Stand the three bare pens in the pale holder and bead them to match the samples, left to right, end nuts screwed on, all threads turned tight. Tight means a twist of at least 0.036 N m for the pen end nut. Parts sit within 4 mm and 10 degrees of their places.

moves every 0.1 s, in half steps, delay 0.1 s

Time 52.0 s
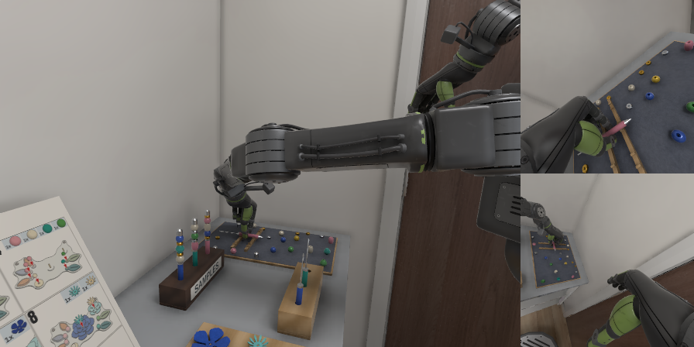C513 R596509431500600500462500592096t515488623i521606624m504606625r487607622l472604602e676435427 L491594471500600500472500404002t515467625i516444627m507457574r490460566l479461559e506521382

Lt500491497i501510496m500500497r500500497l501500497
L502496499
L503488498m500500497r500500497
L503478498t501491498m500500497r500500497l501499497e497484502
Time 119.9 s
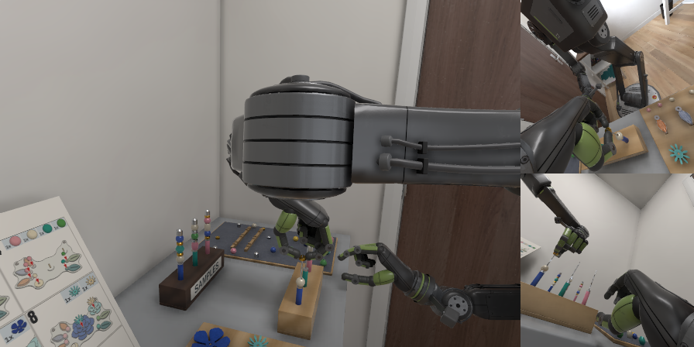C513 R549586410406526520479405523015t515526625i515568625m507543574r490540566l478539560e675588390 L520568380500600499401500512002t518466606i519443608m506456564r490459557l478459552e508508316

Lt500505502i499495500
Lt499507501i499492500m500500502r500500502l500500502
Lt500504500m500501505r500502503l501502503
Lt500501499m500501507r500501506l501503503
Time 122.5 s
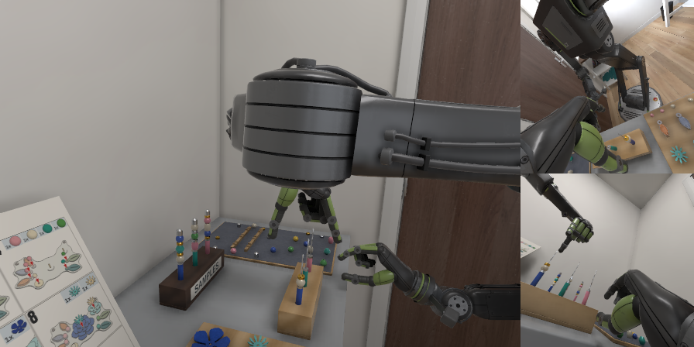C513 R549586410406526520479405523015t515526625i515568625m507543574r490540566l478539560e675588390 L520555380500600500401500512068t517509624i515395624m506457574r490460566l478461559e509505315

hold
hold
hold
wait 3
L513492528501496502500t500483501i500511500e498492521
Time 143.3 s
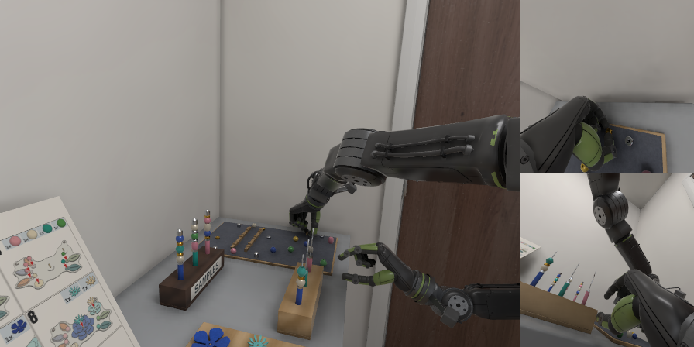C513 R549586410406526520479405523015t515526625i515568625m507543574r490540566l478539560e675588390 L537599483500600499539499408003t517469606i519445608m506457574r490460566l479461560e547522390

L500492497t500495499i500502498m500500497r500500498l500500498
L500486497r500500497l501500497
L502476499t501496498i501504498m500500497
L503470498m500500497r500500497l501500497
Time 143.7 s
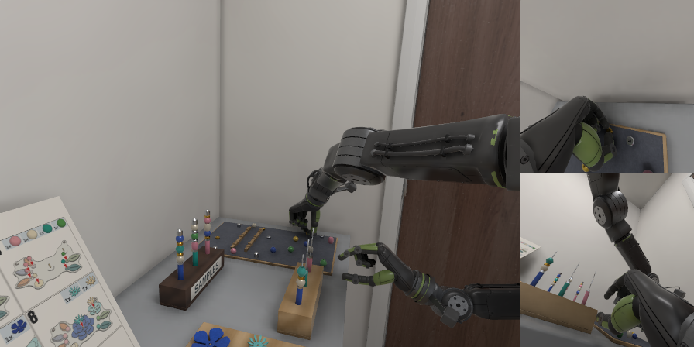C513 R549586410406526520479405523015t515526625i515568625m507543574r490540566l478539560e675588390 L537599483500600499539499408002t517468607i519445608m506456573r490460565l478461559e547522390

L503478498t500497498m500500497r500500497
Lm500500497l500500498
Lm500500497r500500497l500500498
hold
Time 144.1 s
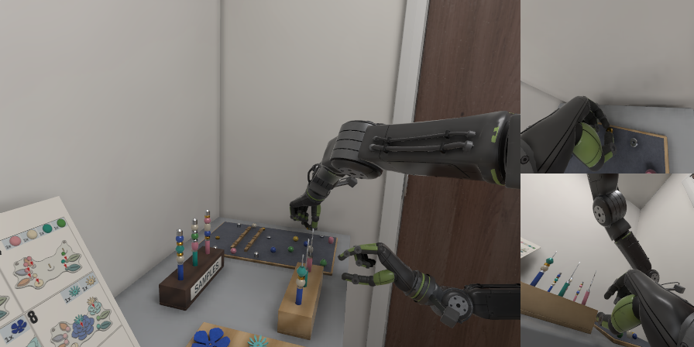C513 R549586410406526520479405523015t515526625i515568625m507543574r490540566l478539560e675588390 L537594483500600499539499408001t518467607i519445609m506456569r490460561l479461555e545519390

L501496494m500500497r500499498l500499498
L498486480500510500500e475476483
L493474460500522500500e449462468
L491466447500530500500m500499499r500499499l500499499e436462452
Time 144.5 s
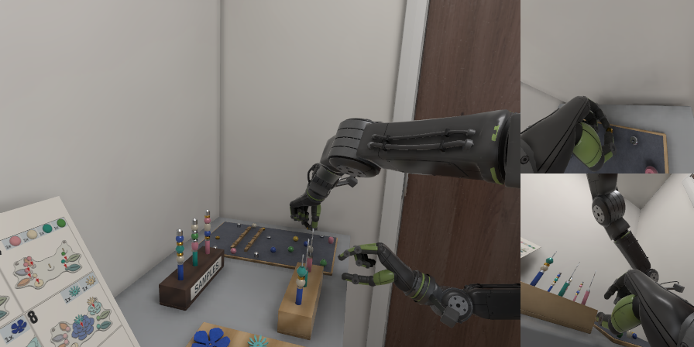C513 R549586410406526520479405523015t515526625i515568625m507543574r490540566l478539560e675588390 L537594482500600499536499407001t518467607i519445609m506456565r490460559l478460553e543517388

L492462441500536500500
L494460440502538499500
L494462440499536498500
L494462440499536498500
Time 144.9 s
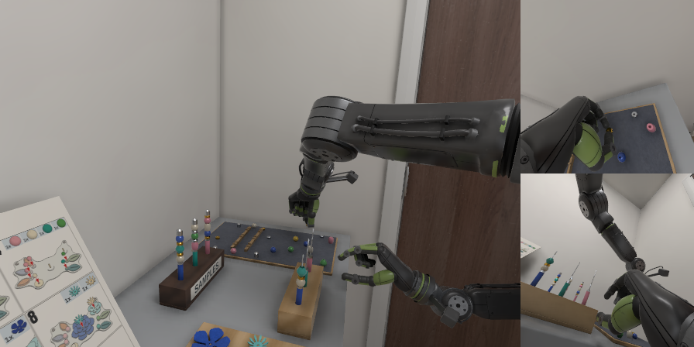C513 R549586410406526520479405523015t515526625i515568625m507543574r490540566l478539560e675587390 L535586470499600500512500401002t518467607i519445609m506455564r490459558l478459552e529509376

L494462440499538498500
L494462440499538498500
L493462439499536498500
L493464439499536498500
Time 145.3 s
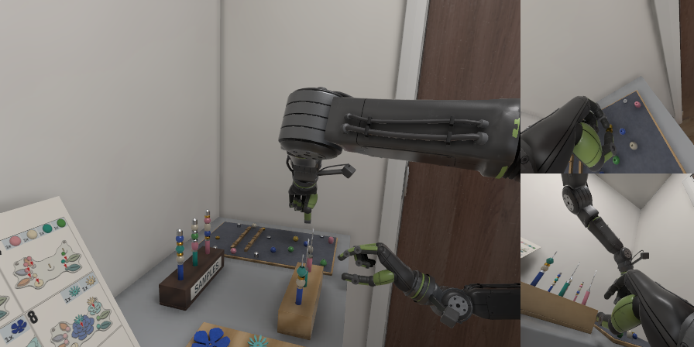C513 R549586410406526520479405523015t515526625i515568625m507543574r490540566l478539560e675587390 L533578457500600500485500401002t518467607i519445609m506455564r490459558l478459552e519507363

L494464440499538498500
L494466440500538500500
L493466439500536500500
L493466439499536498500e488498459
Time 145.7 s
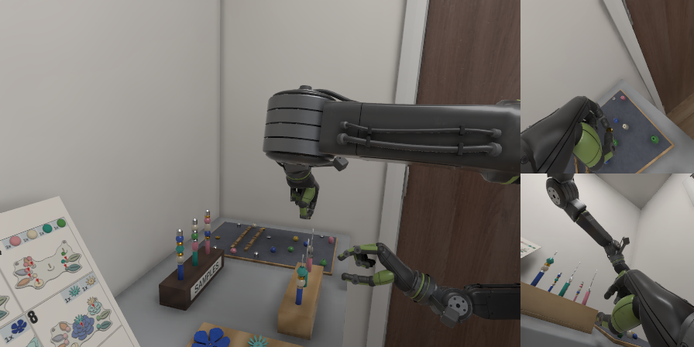C513 R549586410406526520479405523015t515526625i515568625m507543574r490540566l478539560e674587391 L531571444499600501459500409002t518467607i519445609m506455564r490459558l478459552e513508350

L494466440499538498500
L492466441499538498500
L493468439497536500500
L493468439499536498500
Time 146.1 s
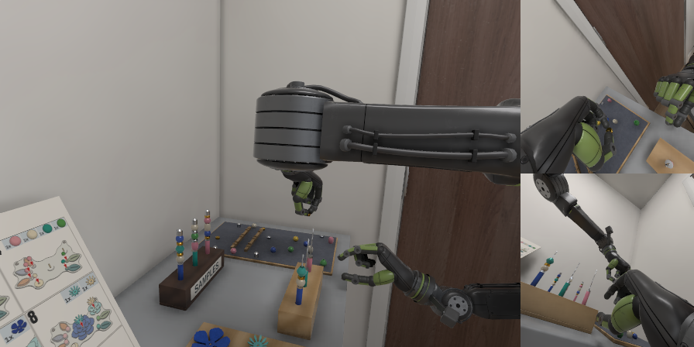C513 R549586410406526520479405523015t515526625i515568625m507543574r490540566l478539560e674587391 L528564431500600501435500424002t518467607i519445609m506455564r490459558l478459552e510508341

L491468437499538498500
L491470437497536500500
L491474437498536501500
L492482434500536500500
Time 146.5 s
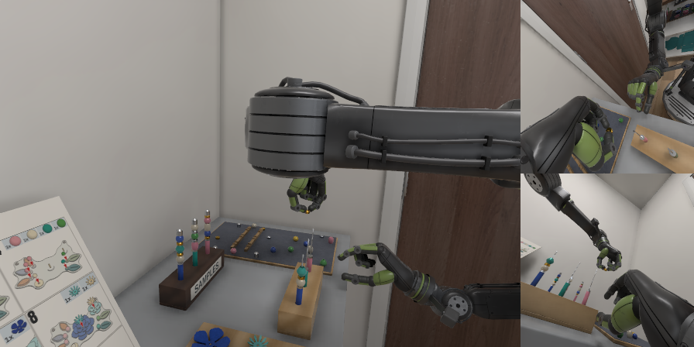C513 R549586410406526520479405523015t515526625i515568625m507543574r490540566l478539560e674587391 L526558417500600500417500444002t518467607i519445609m506455564r490459558l478459552e509507333

L491488433499538498500e499496471
L491494433499536498500e498498474
L491498433497536500500e500498473
L491502433497536500500
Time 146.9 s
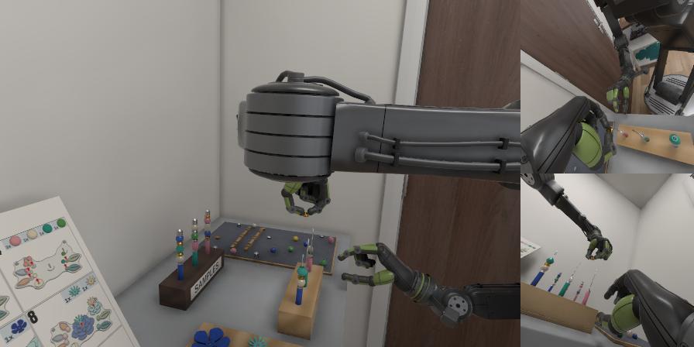C513 R549586410406526520479405523015t515526625i515568625m507543574r490540566l478539560e674587391 L524556405500600501406500466002t518467607i519445609m506455564r490459558l478459552e508507326

L492504434499536498500
L492506434500536500500
L492508434498536501500
L494506447497528500500
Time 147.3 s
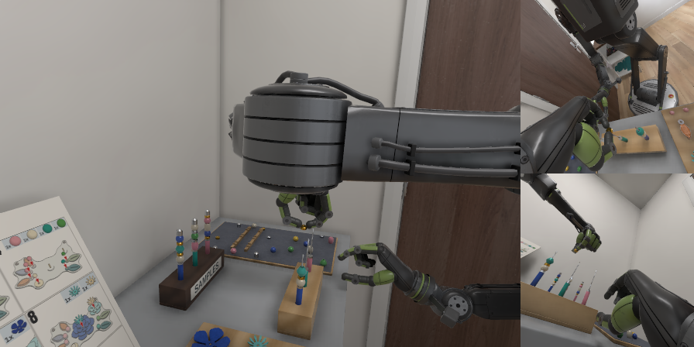C513 R549586410406526520479405523015t515526625i515568625m507543574r490540566l478539560e675588391 L521557388500600501400500496002t518467607i519445609m506455564r490459558l478459552e508507319

L496504464499520498500
L499500481500510500500
L503498493
L504498499498500501500
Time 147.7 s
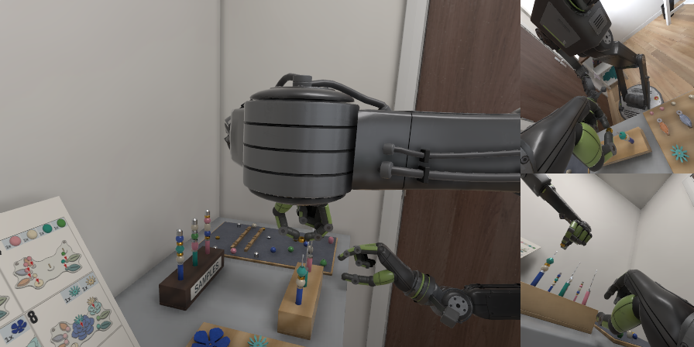C513 R549586410406526520479405523015t515526625i515568625m507543574r490540566l478539560e675588391 L519558380500600501401500512002t518467607i519445609m506455564r490459558l478459552e508508315

hold
hold
hold
L503496500
L504496502
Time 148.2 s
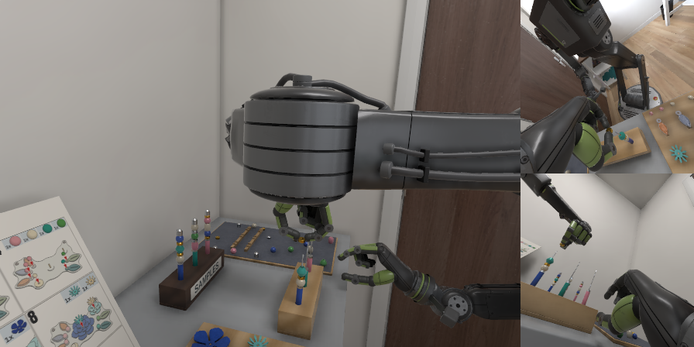C513 R549586410406526520479405523015t515526625i515568625m507543574r490540566l478539560e675588391 L520559380500600500401500512002t518467607i519445609m506455564r490459558l478459552e508508315

hold
Lt499497497r499499500
hold
hold
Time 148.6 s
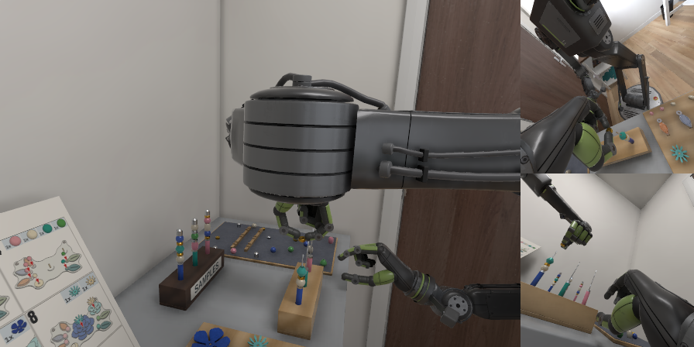C513 R549586410406526520479405523015t515526625i515568625m507543574r490540566l478539560e675588391 L520558380500600500401500512002t518466607i519444609m506455564r490458558l478459552e508508315

hold
hold
hold
L506514498
L506530498
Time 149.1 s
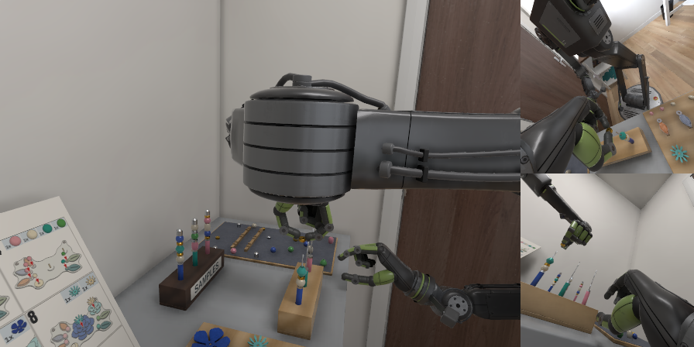C513 R549586410406526520479405523015t515526625i515568625m507543574r490540566l478539560e675588391 L520558380500600500401500512001t517466607i519444609m506455564r490458558l478459552e508508315

L505528496
L503516498
L503510500
L503508500
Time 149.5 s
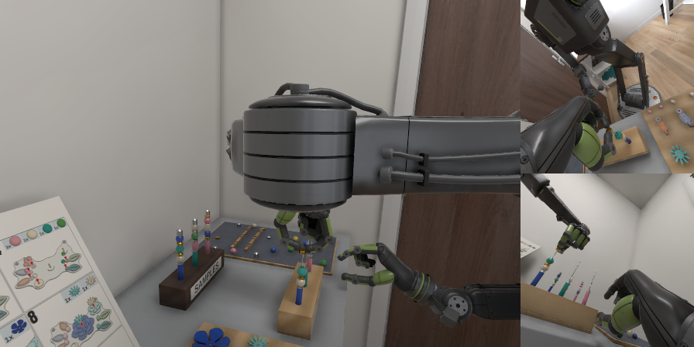C513 R549586410406526520479405523015t515526625i515568625m507543574r490540566l478539560e675588391 L520564379500600500401500512001t517466607i519444609m506455564r490458558l478459552e508510315

L504504499
hold
hold
L502498499
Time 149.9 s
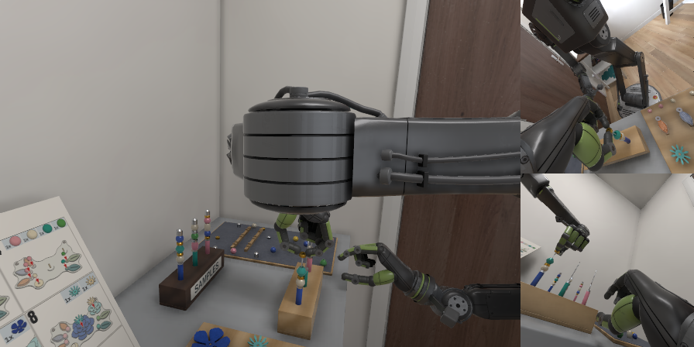C513 R549586410406526520479405523015t515526625i515568625m507543574r490540566l478539560e675588391 L520566380500600500401500512001t517466607i519444609m506455564r490458558l478459552e508510315

hold
L503504500
L503508500
L503508500
hold
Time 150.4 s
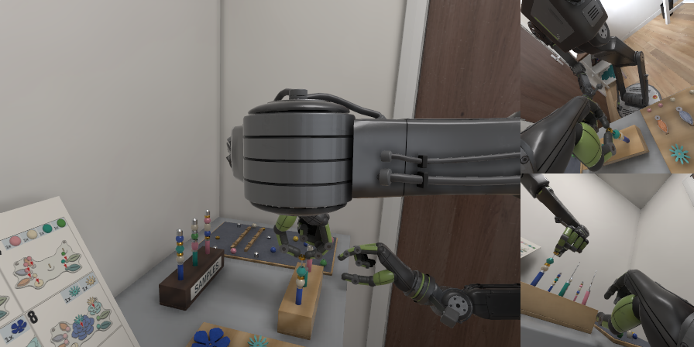C513 R549586410406526520479405523015t515526625i515568625m507543574r490540566l478539560e675588391 L520567380500600500401500512001t517466607i519444609m506455564r490458558l478459552e508511315

L503500498
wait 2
L503498500
Lt499499499i500504498
Lt500499499i500502499
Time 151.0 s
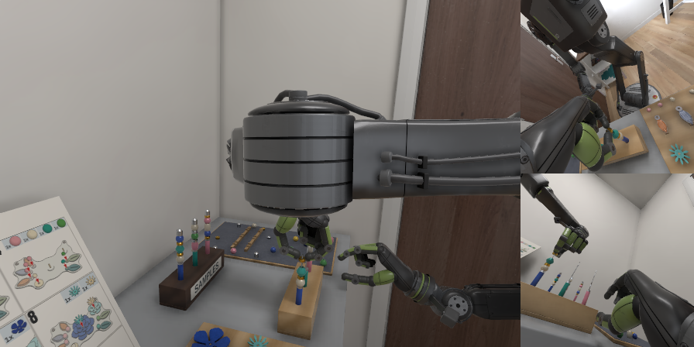C513 R549586410406526520479405523015t515526625i515568625m507543574r490540566l478539560e675588391 L520568380500600500401500512001t517466607i519444609m506455564r490458558l478459552e508511315

Lt500501500i500499500
Lt500503500i500496500
Lt500506500i500494500
Lt500505501i499491499m500501504r500502503l500501502
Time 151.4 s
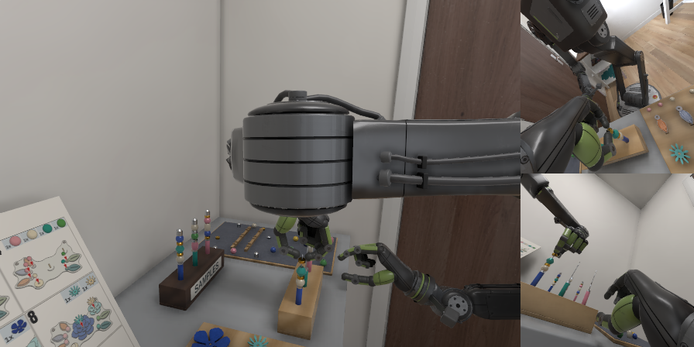C513 R549586410406526520479405523015t515526625i515568625m507543574r490540566l478539560e675588391 L520568380500600500401500512003t517467606i519443609m506455564r490458558l478459552e508511315

Lt500502500m500500506r501503504l501503503
Lm500500506r500501506l501503504
Lm500500506l501502503
L503496500r500499503
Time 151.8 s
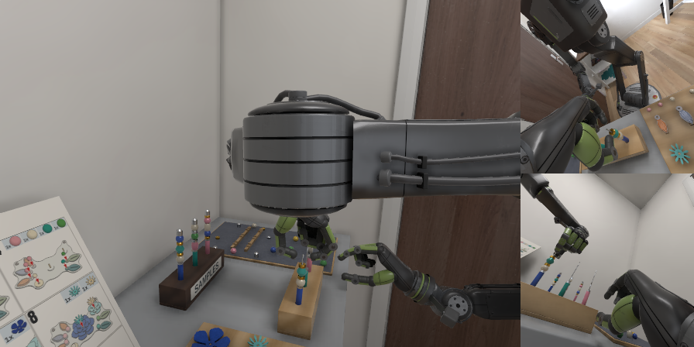C513 R549586410406526520479405523015t515526625i515568625m507543574r490540566l478539560e675588391 L520568380500600500401500512011t517472607i518435608m506456570r490460562l479461555e508511315

L503494500i500501500r500500502l500500502
L504490499m500500501r500500502
L503480498
L502454499l500499501e498482497
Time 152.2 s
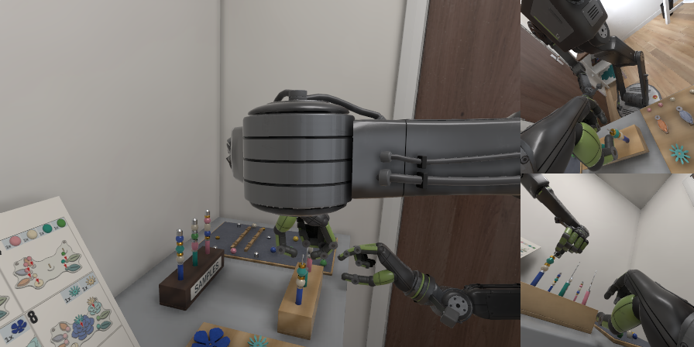C513 R549586410406526520479405523015t515526625i515568625m507543574r490540566l478539560e675588391 L520567380500600500401500512011t517471607i518435608m506456574r490460565l479462558e508511315

L502436499e502474496
L503446500l501499501e500484500
L504470499
L503486500
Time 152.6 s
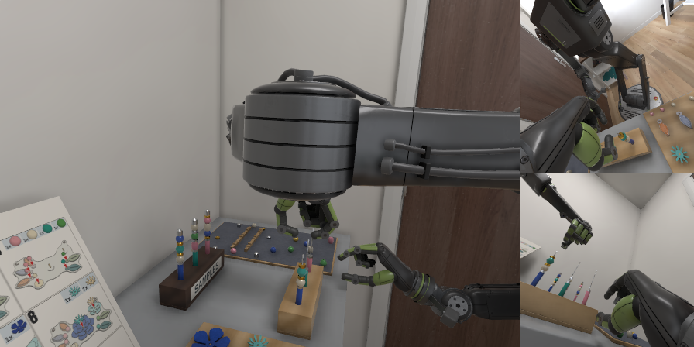C513 R549586410406526520479405523015t515526625i515568625m507543574r490540566l478539560e675588391 L520557380500600500401500512011t517471607i518435608m506456574r490460566l478461559e508507315

hold
hold
hold
Lt500501501i499499502
Lt501507509i498491511
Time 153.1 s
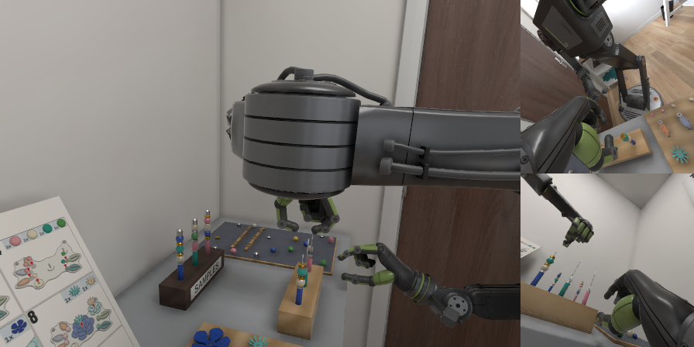C513 R549586410406526520479405523015t515526625i515568625m507543574r490540566l478539560e675588391 L520555380500600500401500512011t517471607i518435608m506456574r490460566l479461559e508507315

Lt502518517i497476517
Lt501530516i498467513
Lt500529509i500473505
Lt498523501
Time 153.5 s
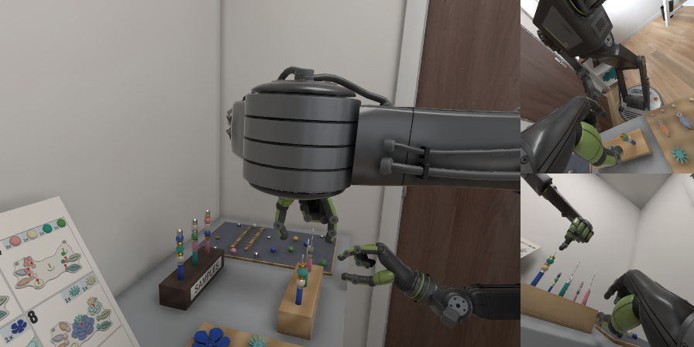C513 R549586410406526520479405523015t515526625i515568625m507543574r490540566l478539560e675588391 L520555380500600500401500512049t518495625i514405625m506456574r490460566l479461559e508507315

Lt497512498i501493499
Li500497499
hold
hold
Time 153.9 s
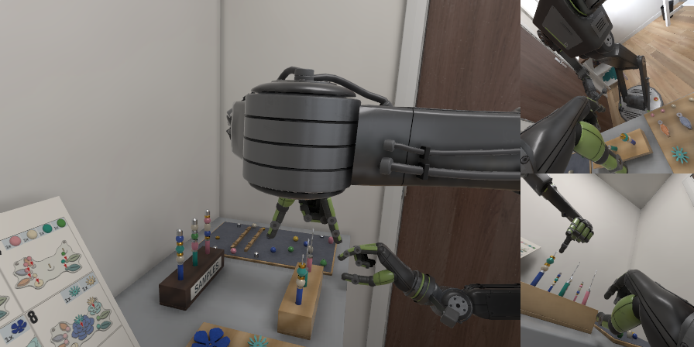C513 R549586410406526520479405523015t515526625i515568625m507543574r490540566l478539560e675588391 L520555380500600500401500512070t516511623i515396624m506456574r490460566l479461559e508507315

L508490531500490500500t500489501i500512501
L514484564500478500500i500512501
L518480586501472502500t500486501i500513501
L518480596501468502500t500489500i500512500
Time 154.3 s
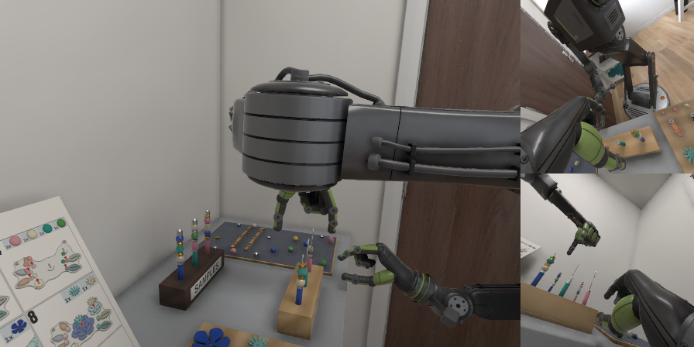C513 R549586410406526520479405523015t515526625i515568625m507543574r490540566l478539560e675588391 L522553389500600500400500501055t516502624i515407625m506456574r490460566l479461559e508507320

L520484599501468502500t500488500i500513500e503488569
L519494598501468502500t500489500i500511500e506488567
L518514593501466502500t500489500i500512500
L517536589501466502500t500490500i500512500
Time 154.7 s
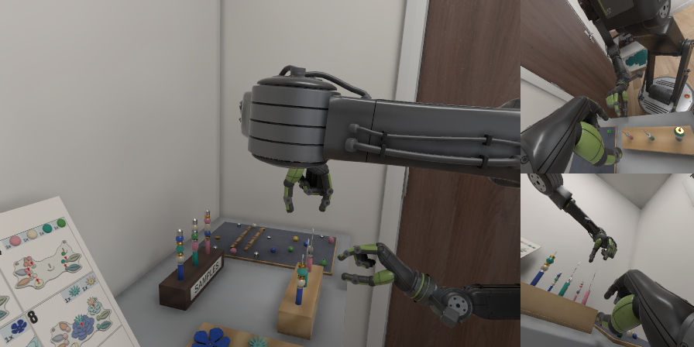C513 R549586410406526520479405523015t515526625i515568625m507543574r490540566l478539560e675588390 L525551411500600500403500477035t516488625i515421625m506456574r490460566l479461559e509505334

R502498499 L515550585501466502500t500491500i500511500
L517554584503466500500t500491500i500505500
L515558583503466500500t500499499i500503499
L517560582501466502500t500495498i501508498m500500498r500500498l500500498e521522559
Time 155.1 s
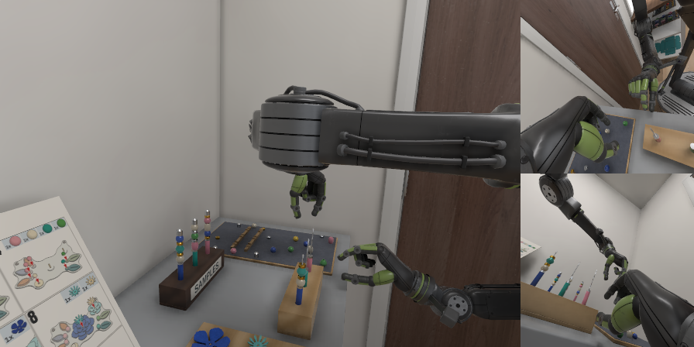C513 R549586410406526520479405523015t515526625i515568625m507543574r490540566l478539560e675588390 L528562430500600500412500453018t516477625i515432626m506456574r490460566l479461559e512509347

L516560580501466502500t499500500i500501500m500500501r501500500l500500501e524522557
L516560580501468502500t500495500i500504500m500500499r500500499l500500499e529528558
L515564578501468502500t500494500i500503500m500500497r500500497l500500498e535532561
L515560575501468502500t500498500i499498500m500500501r500500501l500500501
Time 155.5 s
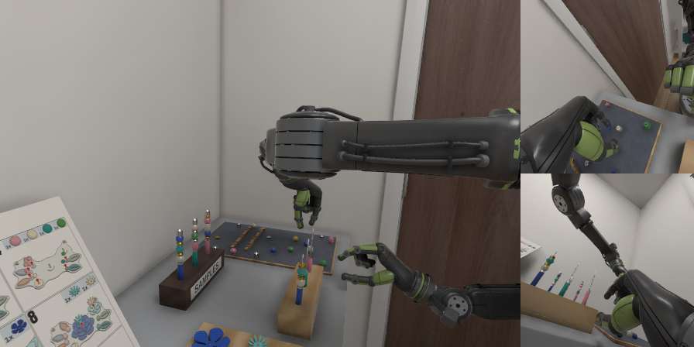C513 R549586410406526520479405523015t515526625i515568625m507543574r490540566l478539560e674588390 L531576448500600499426500433013t515474624i516436625m506456573r490460565l479461559e517514360

L512550561501472502500
L509536543502480503500m500500502r500500502l500500502
L505518521502490503500m500500501
L504504505
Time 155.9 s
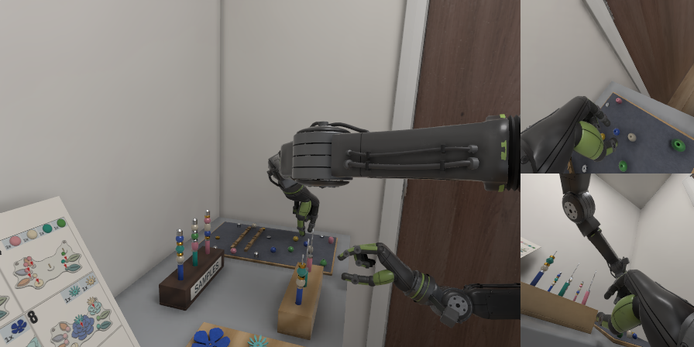C513 R549586410406526520479405523015t515526625i515568625m507543574r490540566l478539560e674588390 L533586460500600499439499421013t515473624i515434625m507456574r490460566l479461560e525520371

hold
hold
hold
hold
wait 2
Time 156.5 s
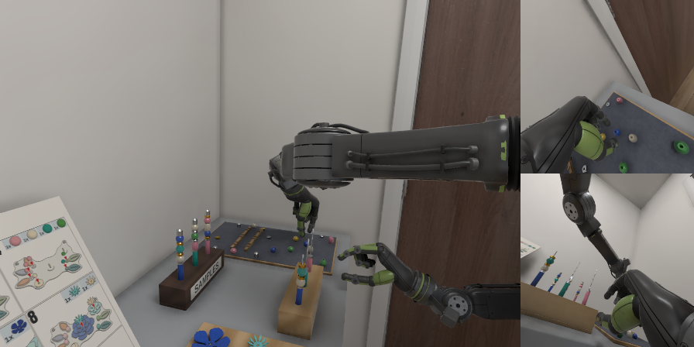C513 R549586410406526520479405523015t515526625i515568625m507543574r490540566l478539560e674587390 L533586460499600500439500420013t515473624i515434625m507456575r490460566l479461560e525520371

hold
L506516505502498499500
L509534513
L507536510
L505526504500500500500
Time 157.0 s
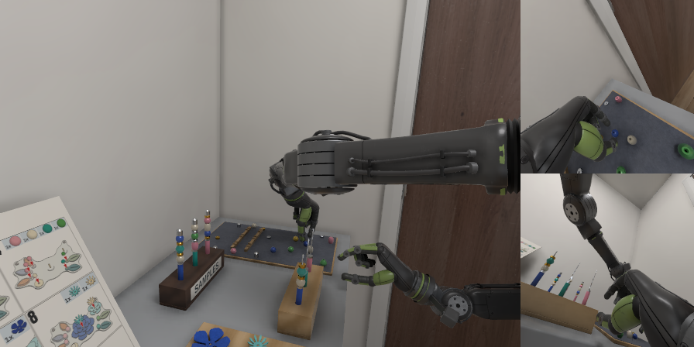C513 R549586410406526520479405523015t515526625i515568625m507543574r490540566l478539560e674588390 L534591462500600500440500420013t515473624i515434625m507456575r490460566l479461560e527523373

L504518499
L503512498
hold
hold
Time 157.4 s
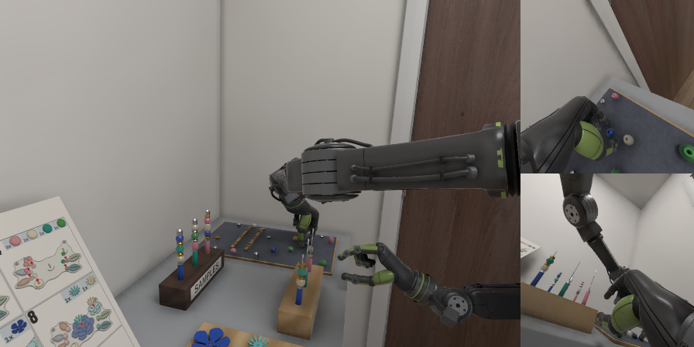C513 R549586410406526520479405523015t515526625i515568625m507543574r490540566l478539560e674587390 L534595462500600500440501420013t515473624i515434625m507456575r490460566l479461560e529526374

L502500499
hold
Lt500496500i500503500
L502498499
L502496499t500496500
Lt500496500i501504500
hold
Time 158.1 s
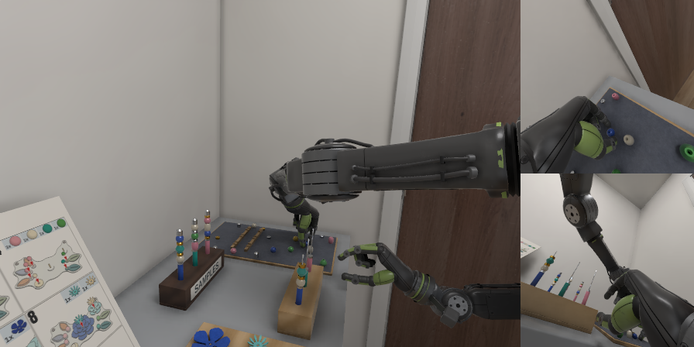C513 R549586410406526520479405523015t515526625i515568625m507543574r490540566l478539560e674587390 L534595462500600500440500420009t515470624i515436625m507456574r490460566l479461560e529527374

Lt500497500i501504500
Lt500497500i500504500
Lt500496500i500504500
Lt500497499i500503499m500500499
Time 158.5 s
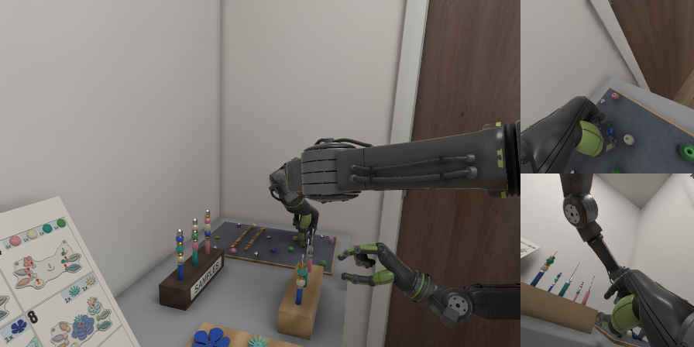C513 R549586410406526520479405523015t515526625i515568625m507543574r490540566l478539560e674587390 L534595462500600500440500420004t515467624i516439625m507456574r490460566l479461560e529526374

Lt500495498i500504498m500500497r500500497l500500497
L502496499l501500497
L504490499t500493499i501506499m500500497r500500497
L504484499t500494499m500500497r500500497l501499498
